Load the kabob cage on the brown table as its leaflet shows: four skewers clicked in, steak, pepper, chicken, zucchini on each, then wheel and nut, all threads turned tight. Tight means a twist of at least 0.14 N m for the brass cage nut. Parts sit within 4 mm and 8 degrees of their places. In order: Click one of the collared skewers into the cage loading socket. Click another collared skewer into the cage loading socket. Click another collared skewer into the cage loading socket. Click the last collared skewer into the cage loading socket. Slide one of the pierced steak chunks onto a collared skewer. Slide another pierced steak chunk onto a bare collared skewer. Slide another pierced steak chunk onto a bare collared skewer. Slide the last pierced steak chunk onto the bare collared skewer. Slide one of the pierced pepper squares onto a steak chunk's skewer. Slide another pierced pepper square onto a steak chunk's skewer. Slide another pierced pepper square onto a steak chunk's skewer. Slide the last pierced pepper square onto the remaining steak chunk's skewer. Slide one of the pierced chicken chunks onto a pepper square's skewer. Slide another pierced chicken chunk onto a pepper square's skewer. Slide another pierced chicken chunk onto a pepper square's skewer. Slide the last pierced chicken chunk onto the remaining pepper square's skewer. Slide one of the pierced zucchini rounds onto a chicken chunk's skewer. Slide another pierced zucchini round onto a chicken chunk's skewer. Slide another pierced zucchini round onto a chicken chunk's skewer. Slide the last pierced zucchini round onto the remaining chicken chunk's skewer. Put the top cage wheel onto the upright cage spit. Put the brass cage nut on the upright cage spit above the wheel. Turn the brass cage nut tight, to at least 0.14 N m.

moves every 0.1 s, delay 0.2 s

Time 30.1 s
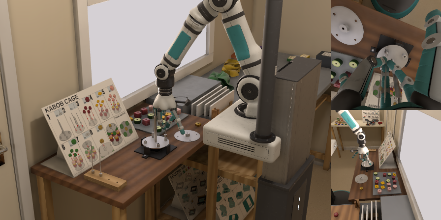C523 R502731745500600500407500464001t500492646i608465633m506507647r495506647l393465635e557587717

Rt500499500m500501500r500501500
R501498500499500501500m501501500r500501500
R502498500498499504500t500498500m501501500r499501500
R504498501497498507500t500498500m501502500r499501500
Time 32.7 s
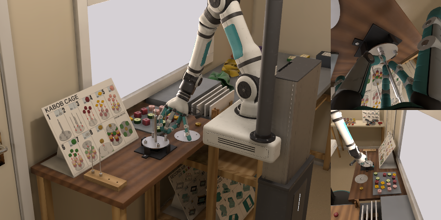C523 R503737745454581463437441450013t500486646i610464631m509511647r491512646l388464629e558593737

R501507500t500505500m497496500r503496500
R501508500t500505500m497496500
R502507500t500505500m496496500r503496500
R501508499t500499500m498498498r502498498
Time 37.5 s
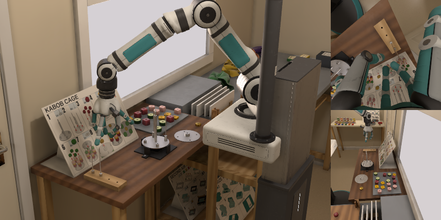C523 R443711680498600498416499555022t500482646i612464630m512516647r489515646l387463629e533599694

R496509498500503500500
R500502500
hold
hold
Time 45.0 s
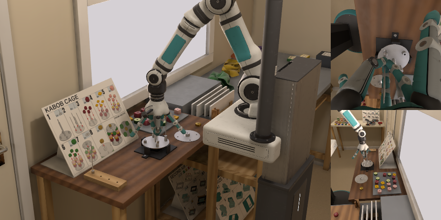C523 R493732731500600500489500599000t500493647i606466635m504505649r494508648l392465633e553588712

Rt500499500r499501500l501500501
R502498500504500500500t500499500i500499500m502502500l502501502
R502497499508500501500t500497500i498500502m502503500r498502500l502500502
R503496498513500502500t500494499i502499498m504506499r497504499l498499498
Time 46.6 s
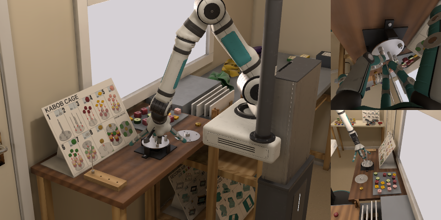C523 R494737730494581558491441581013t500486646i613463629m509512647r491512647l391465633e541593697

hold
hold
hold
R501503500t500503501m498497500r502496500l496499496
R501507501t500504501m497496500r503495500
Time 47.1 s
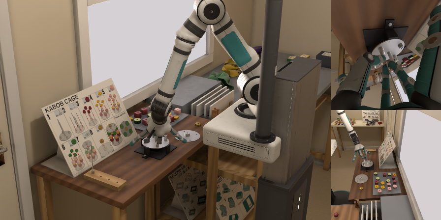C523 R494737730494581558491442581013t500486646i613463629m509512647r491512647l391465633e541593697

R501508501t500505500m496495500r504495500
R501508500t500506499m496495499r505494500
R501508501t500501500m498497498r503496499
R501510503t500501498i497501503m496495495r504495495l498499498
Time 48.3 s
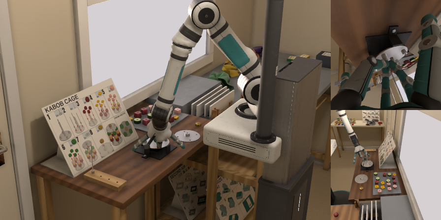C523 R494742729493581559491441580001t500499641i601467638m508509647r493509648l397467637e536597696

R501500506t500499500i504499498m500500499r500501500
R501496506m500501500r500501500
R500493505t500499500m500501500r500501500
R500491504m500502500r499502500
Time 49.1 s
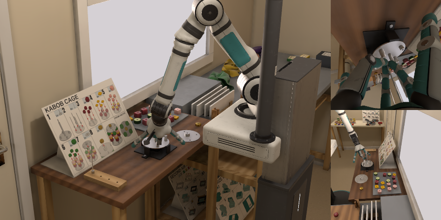C523 R494737730494581558491441580010t500493642i605466636m510512647r490513648l396466636e541594697

R501472500i505498495r500501499
R502465500t500497502i504499496
R502461500
R501459500t500499501l496498496
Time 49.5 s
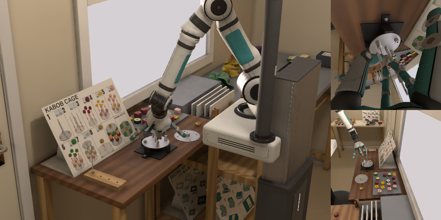C523 R494726730494581558491441580022t500482646i611464631m512515647r489516647l392465633e551588698

R498460499
R487470491496502501500
R475482482492504502500i501500500l496499496
R465493477490505502500
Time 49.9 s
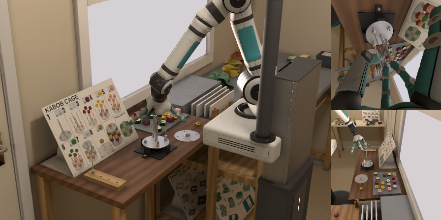C523 R492710728493582556492443582023t500481647i612464629m512516647r489516646l390464632e565583699

R461499474489506502500
R460502473488506502500
R460502472488506502500
R460502472488507502500
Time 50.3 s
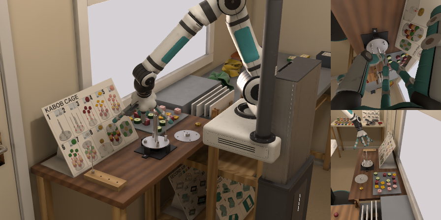C523 R475709716496590543501457590023t500481647i613464629m512516647r489516646l390464631e556586698

R461503473488507502500
R461503473488506502500
R461504473488506501500
R461504473487507501500
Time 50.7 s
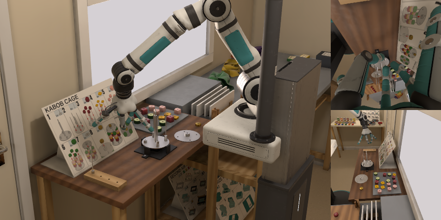C523 R457710703497596527511474596023t500481647i613464629m512516647r489516646l390464631e543593696

R461505473487507501500
R462506474488507500500
R465507476490506500500
R473506482492505500500
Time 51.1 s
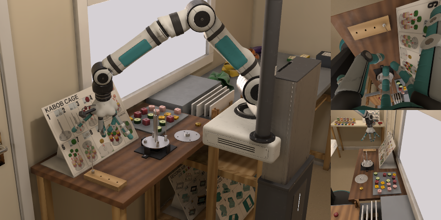C523 R439713690500600509522491597023t500481647i613464629m512516647r489516646l390464631e529602695

R483505488494503501500
R493503495497502501500
hold
R502499500
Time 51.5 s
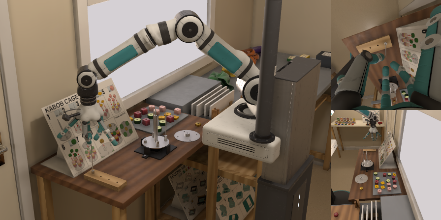C523 R430716684500600500527499596023t500481647i613464629m512516647r489516646l390464631e522609694

hold
R501500500t500502500m498498500r501499500l498499498
R501508501t500505500m496496500r503496500
R502518501t500505500m496495500
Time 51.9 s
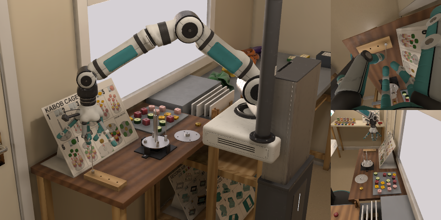C523 R430716684500600500527500596022t500481647i613464629m511515647r489515646l390464631e522609694

R502528501t500505500m496495499r503496500
R501533500t500502500m499498499
R501534500t500502499i499500501m499498499r501498499l499500499
R502532500t500501500i500499500m499499500r501499500l498499498
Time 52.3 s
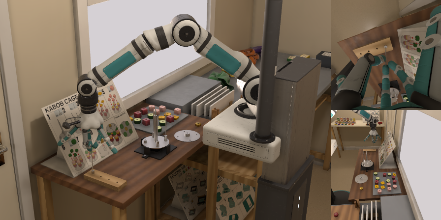C523 R430728684500600500527500596010t500487647i613464629m507510647r492511647l389464631e519614694

R502525501t500501499r501499499
R501516501i499500501m499500499l499500499
R501507500t500501499i498501502m499499499r501499499l501500501
Rt500501500l501501501
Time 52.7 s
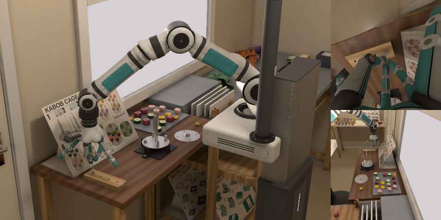C523 R430739684500600500527500596008t500489646i612463630m507509646r492510646l388464630e515619693

hold
Ri499501501
Rt500499501i502499498m500500501r500500501l496499496
Rt500503501m498497501r502497501
Ri502499498m497497500r503497500
Rt500505500m496495501r504496499
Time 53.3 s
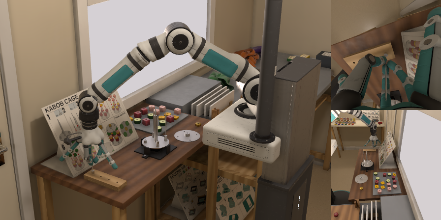C523 R430740684500600500527500596008t500489646i611464631m507509647r492510647l391465633e515619693

Rt500505500m495495502r505494502
Rt500501500
Rt500502498i499500501m497497496r502498497l498499498
R502496501t500501498i498501502m498498495r502498494l499499499
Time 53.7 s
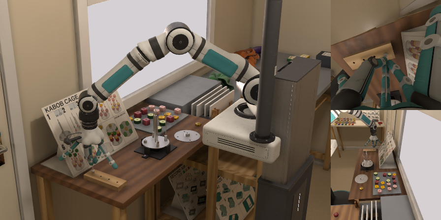C523 R430740684500600500527500596000t500493648i613463629m505506650r494508651l390465632e515619693

R502494501m499499496r501499495
R501494500
hold
hold
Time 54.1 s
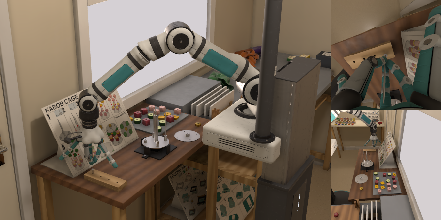C523 R431738684500600500527500596000t500492647i611464631m505505647r494507647l390464632e515618693

hold
R502486501
R504473503500501500500i499500501m499499499l501500500
R512466512500505500500
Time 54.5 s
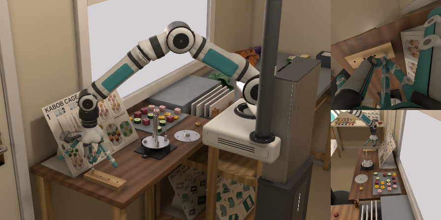C523 R431736684500600500527500596000t500492647i611464631m505506647r494507647l390464632e516617693

R522467522500510500500
R529471531500515500500
R533477536500517500500
R535482537500518500500
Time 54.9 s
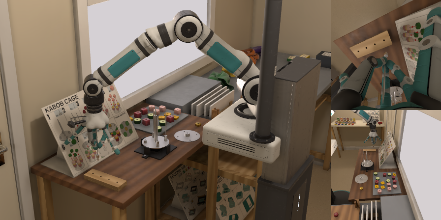C523 R438723693500600500541500591000t500492647i610464632m505506647r494507647l394465636e525606698

R535485537500518499500
R535487538500518499500
R536488538500518499500
R536489538500518500500
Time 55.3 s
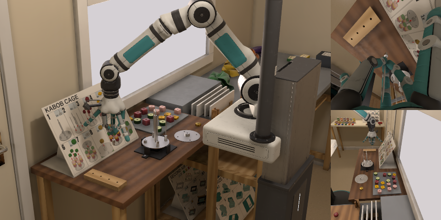C523 R453716709500600500564500577000t500492647i610464632m505506647r494507647l395465636e538596704

R536489538500518500500
R536490538501518499500
R535492538501518499500
R534494537500518499500
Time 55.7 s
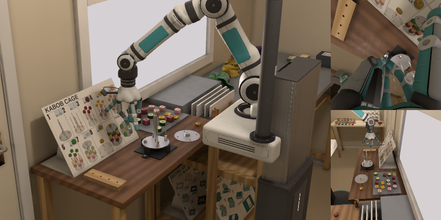C523 R469712726499600500583501556000t500492647i610464632m505506647r494507647l395465636e550589709

R532499533500516499500
R520517520501510500500
R507535507501503500500
R501536500
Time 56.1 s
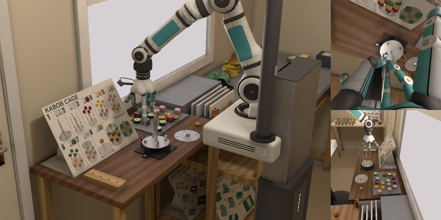C523 R481714739499600500593501536000t500492647i610464632m505506647r494507647l395465636e556587713

R500526499
R501513500
hold
hold
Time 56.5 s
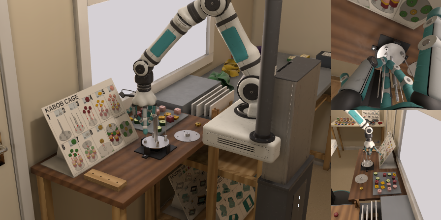C523 R480726739500600500593500536000t500492647i610464632m505506647r494507647l395465636e548591715

hold
R500503500
R499508500
R499509500
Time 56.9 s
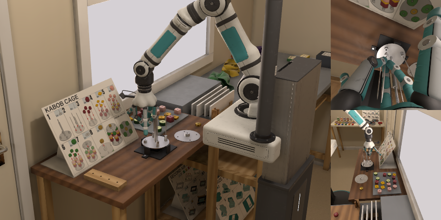C523 R480726739500600500593500537000t500492647i610464632m505506647r494507647l395465636e548591715

R501508500
R503507501
R504507501
R503504501
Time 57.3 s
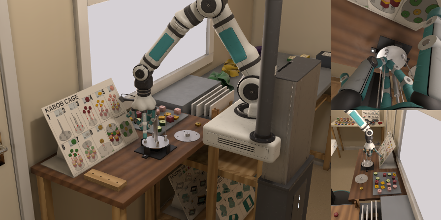C523 R480731739500600500593500537000t500492647i610464632m505506647r494507647l395465636e545593716

hold
hold
Rm499499500r501498499l496499497
R501498500t500501500m500499500r500499500l499500499
R501497500t500499500m500500499r500501500l501500500
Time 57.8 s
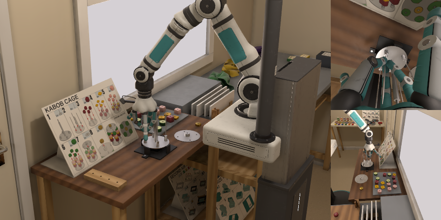C523 R481732740500600500593500537000t500492647i610464632m505506647r494507647l395465636e545593717

Rm500501500l501500501
R501498500502497497500t500499500m501501500r499501500l503501502
R501498500504494494500t500498500m501502500r499501500
R500496500505490492500t500497500m502503500r498503500l501501501
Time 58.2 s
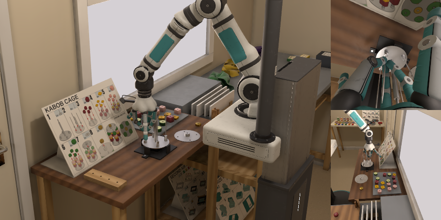C523 R481731740501600500593499537002t500491647i610464632m505506647r494508647l394465635e544593716

R499494500506488490500t500495500i501500499m503505500r498504500l496499497
R500495499507487489500i502499498r498502500l493498494
R500497499507486490500l493498494
R500499499508486492500i503499497l494498495
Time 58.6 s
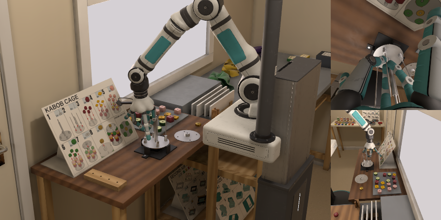C523 R480730740513599510585484550010t500487647i610464632m508510647r492511647l395466636e540595714

R501501499508485493500
R501503499507485494500
R501506498507485495500i503499497
R502507498508485496500
